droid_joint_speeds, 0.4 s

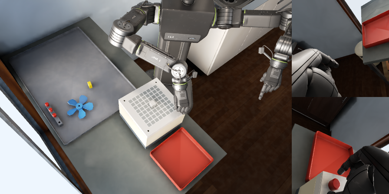R joints 113 24 -110 99 74 -59 68, 563 -12 175, 0 0 -100, 97 25 0, 21, tips 13 16 104, 13 63 105, 6 37 62, -8 34 55, -18 32 50. L joints 144 70 -124 107 99 -67 20, 503 322 290, 0 0 -100, -97 26 0, 61, tips 13 11 103, 13 -89 104, 5 -36 63, -8 -33 56, -18 -33 50. Torso joints 624. Base. Camera 1111 -197 1138, -53 1 -85, -5 100 5

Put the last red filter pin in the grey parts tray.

[0.00, 0.01, 0.00, 0.01, 0.00, 0.00, 0.00, 0.74, 0.000, 0.000, 0.000, 0.000, 0.000, 0.000, 0.000, 0.000, 0.000, 0.000, 0.000, 0.000, 0.000, 0.000, 0.000, 0.00, 0.00, 0.00, 0.00, 0.00, 0.00, 0.00, 0.25, 0.000, 0.000, 0.000, 0.000, 0.000, 0.000, 0.000, 0.000, 0.000, 0.000, 0.000, 0.000, 0.000, 0.000, 0.000, 0.000, 0.000, 0.000, 0.000]
